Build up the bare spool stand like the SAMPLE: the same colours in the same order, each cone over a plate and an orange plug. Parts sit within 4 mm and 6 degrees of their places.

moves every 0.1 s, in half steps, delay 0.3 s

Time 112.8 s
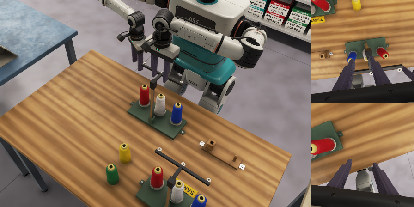C550 R484750521500600500458500591059e437681580 L512706457500600500418500557042e583654435

L602486493
L604488491
L604488491e602496509
L602488493e602496517
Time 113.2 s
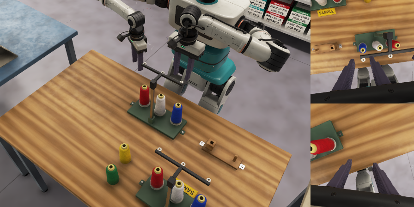C550 R484750521500600500458500591059e437681580 L535702455499600500418499557042e603654430

L596488495
L578490495
L558494494
L530496498
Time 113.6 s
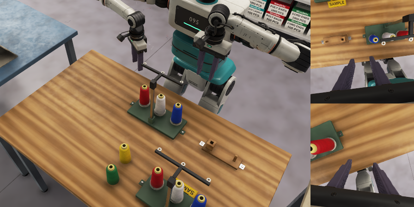C550 R484750521500600500458500591059e437681580 L557699454499600500418499557042e626655432

L510498500
hold
hold
hold
